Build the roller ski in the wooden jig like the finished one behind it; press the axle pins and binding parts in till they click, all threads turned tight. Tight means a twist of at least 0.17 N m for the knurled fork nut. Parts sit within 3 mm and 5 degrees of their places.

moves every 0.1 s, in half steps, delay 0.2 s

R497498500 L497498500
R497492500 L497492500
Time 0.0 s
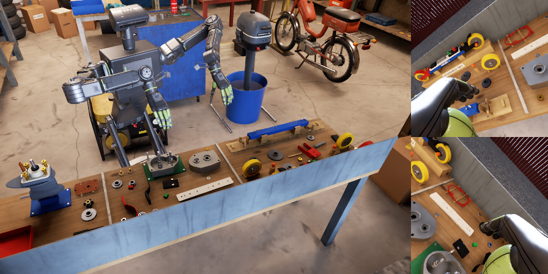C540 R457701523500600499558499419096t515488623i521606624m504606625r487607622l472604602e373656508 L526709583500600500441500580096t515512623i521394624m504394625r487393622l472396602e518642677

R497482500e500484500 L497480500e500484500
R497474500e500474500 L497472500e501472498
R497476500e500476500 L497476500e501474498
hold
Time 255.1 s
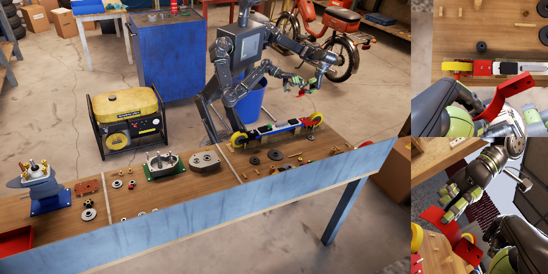C540 R638711613537572442578442478030t516515607i516578608m506543574r490540566l478540559e545722607 L652718625425561523453425547000t515460624i524448625m507447625r490457556l478458551e673694699

hold
R498498499498500499500
hold
hold
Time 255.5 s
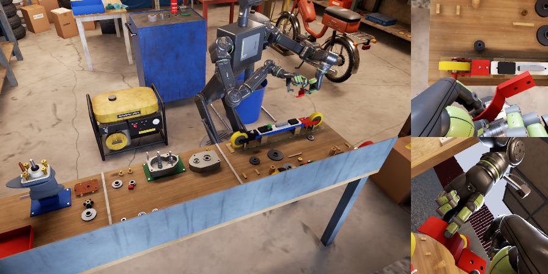C540 R641712613537569438576439477030t516515607i516578608m506543574r490540566l478540559e547723608 L652718625424561523454425547000t515460624i524448625m507447625r490457556l478458551e672694699

R505514481505506509500
R511528463509510515500
R514532463507508510500e502492494 L499498502
R511528473
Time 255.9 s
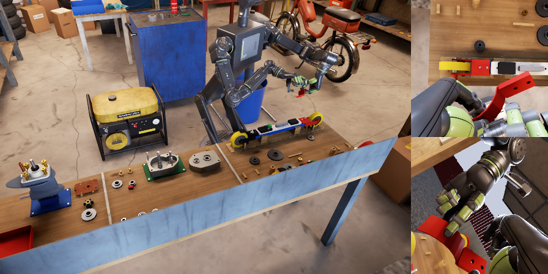C540 R642714610533572439577443473030t516515607i516578608m506543574r490540566l478540559e548723608 L652718625424561523454425547000t515460624i524448625m507447625r490457556l478458551e672694699

R504516485
hold
hold
Rt500504499i500495500 Lt502485494i498509496
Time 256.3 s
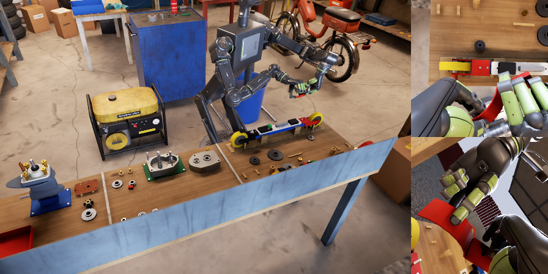C540 R644719605529575440578446470030t516515607i516578608m506543574r490540566l478540559e546722607 L652718625424561523454425547000t515460624i524448625m507447625r490457556l478458551e673694699

R499498502t500505499
Ri500495500
Rt501505500i501495500
Ri501495500
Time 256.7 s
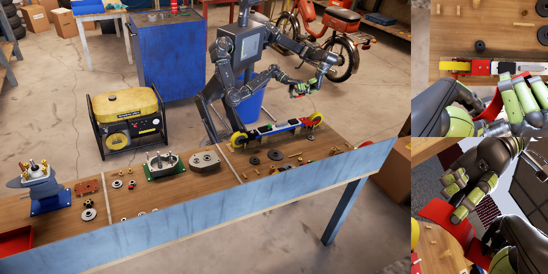C540 R644719605529574440578445470024t516519606i516574608m506543574r490540566l478540559e546722607 L652718625424561523454425547000t515460624i524448625m507447625r490457556l478458551e673694699

Ri501495500
Ri500495500
Rt500498500i500499500
Rt499500499i500497498m500500499r500500499
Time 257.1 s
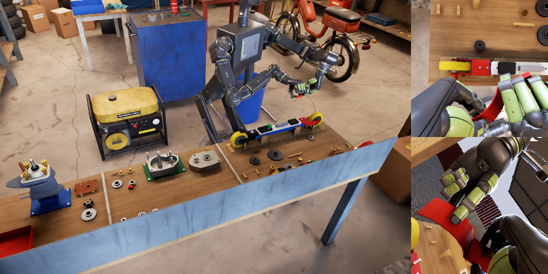C540 R644719605529574440578445470019t517522607i517569608m506543574r490540566l478540559e546722607 L652718625424561523454425547000t515460624i524448625m507447625r490457556l478458551e673694699

Rt500505498i501494497m500500497r500500497l501500498
Rt500508497i502491496
Rt500507498m500500497r500500497l501500497
Rt501509498i502490497m500500497r500500497
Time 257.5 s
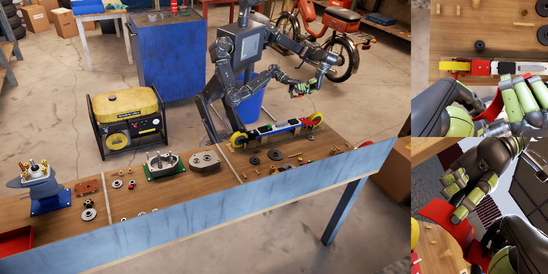C540 R644719605529575440578445470018t517523606i517568607m506543572r490540564l479540558e546722607 L652718625424561523454425547000t515460624i524448625m507447625r490457556l478458551e672694699

Rm500500497l500500498
Rm500500497r500500497l500500498
Rm500500497r500500497l500500498
hold
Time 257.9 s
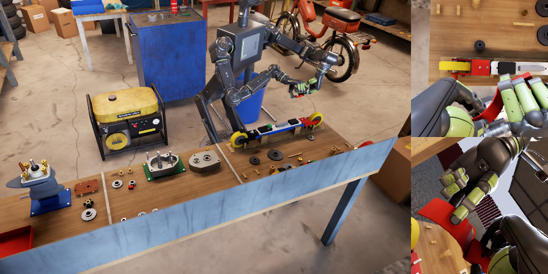C540 R644719605529575440578445470017t517523607i518568608m506544568r490540561l479540555e546722607 L652718625424561523454425547000t515460624i524448625m507447625r490457556l478458551e673694699

Rm500500497r500501497l500501498
hold
Lt502488496i498507497m499506497
Rm500501498r499501499l500501498 Lt501496499i499502499m500502499
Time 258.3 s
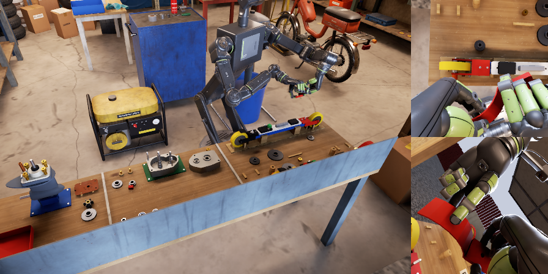C540 R644719605529575440578445470017t517523607i518568608m506544564r491541557l479541553e546722607 L652718625424561523454425547000t515460624i524448625m506447625r490457556l478458551e673694699

L499496502t500501500i500499500m500499500
Lt500503500i500497500m500497500
Rr500502499 Lt500505500i500495500m500495500
Lt500512500i501487500m500488500r500502504l500502504
Lt500509500i500490500m500490500r500501503l500501503
Lr500502507l501502506
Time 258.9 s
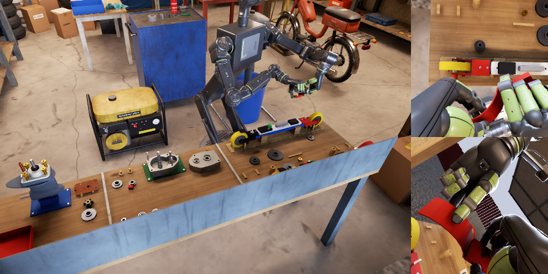C540 R644719605529575440578445470018t517523607i518568608m506545563r490542556l478541551e546722607 L652718625424561523454425547006t515464624i524443625m506443625r490457556l478458551e673694699

Lt500501500r500500504
Lr500500504l500500503
Lr500500502l500500502
Lr500500502l500500502
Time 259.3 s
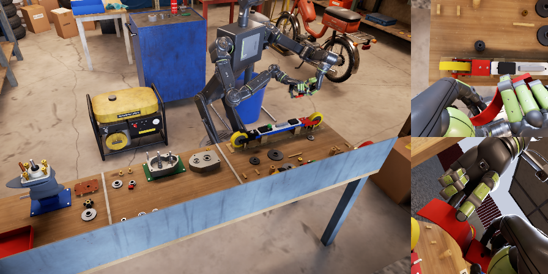C540 R644719605529574440578445470018t517523607i518568608m506545563r490543556l478541551e546722607 L652718625424561523454425547022t515472624i524435625m506434625r490459562l479461557e673694699

L500496500
L506492499r500500502
L515484497r500501501l501500501
L526474492r500501501e503468490
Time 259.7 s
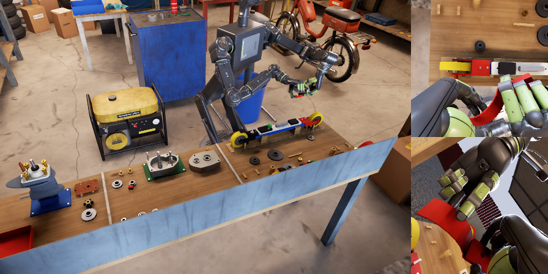C540 R644719605529574440578445470018t517523607i518568608m506545563r490543556l478541551e546722607 L653718625424561523454425547022t515472624i524435625m506434625r490459565l478461559e673693698

L536468490e505452486
L553472488e499452482
R496498502 L564484486498502496500
R480508507 L572508492496508482500
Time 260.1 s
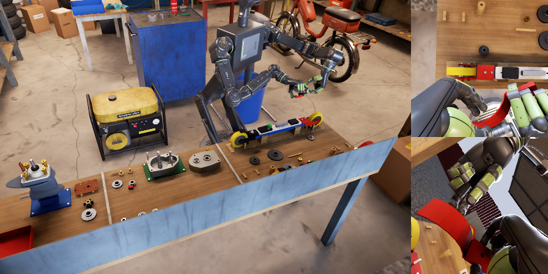C540 R644719605529574440578445470018t517523607i518568608m506545563r490543556l478541551e546722607 L661712622424561523454425547022t515472624i524435625m506434625r490459566l479461560e673685696

R469518511504504501500 L576532500496514469500
R482528507516514502500 L573550511495518464500
R504536498529526502500 L568560517494518462500
R525540494535532504500 L567566521494518462500
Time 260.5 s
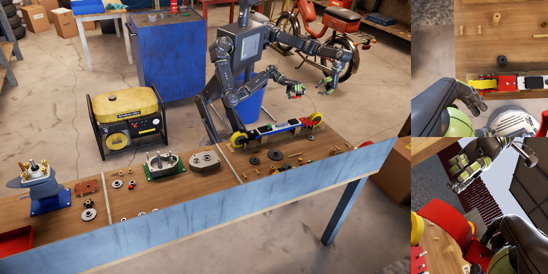C540 R640723606526578443577448464018t517523607i518568608m506545563r490543556l478541551e544725609 L678718622439574528446435554022t515472624i524435625m506434625r490459566l479461560e673681694

R536540492535532504500 L566566523494518462500
R539538489535532504500 L564566522494518462500
R538538487535532504500 L563564520494518462500
R538538487533532503500 L560564521494518462500
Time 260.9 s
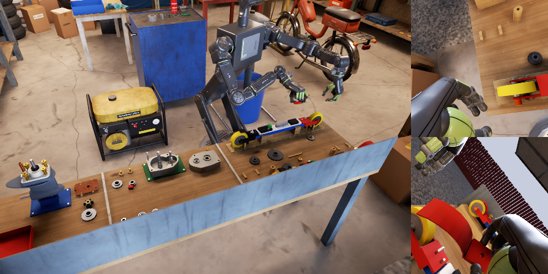C540 R646733605512591461566463435018t517523607i518568608m506545563r490543556l478541551e556727617 L694734626466589532439454564022t515472624i524435625m506434625r490460566l479461560e676687701

R537538488534530501500e556486528 L560566521494518462500
R531538489536530502500e552478518 L561566519494518462500
R527536488533530503500e546468505 L561566519494518462500
R519536492526524502500e532468497 L560564521492518464500
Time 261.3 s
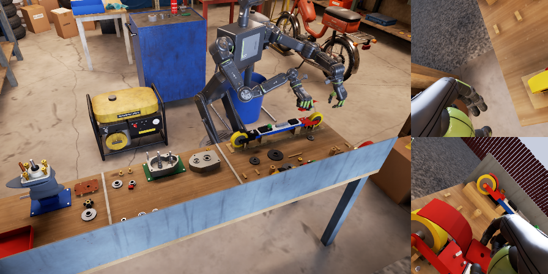C540 R654743603503599485549485414018t517523607i518568608m506545563r490543556l478541551e568725624 L709749631496595530439474575022t515472624i524435625m506434625r490460566l479461560e678693709

R509534495519516502500e519476495 L555562520492518464500
R502522497510508500500e508488496 L547552518494516462500
L533542516494516465500
L517522508496510476500
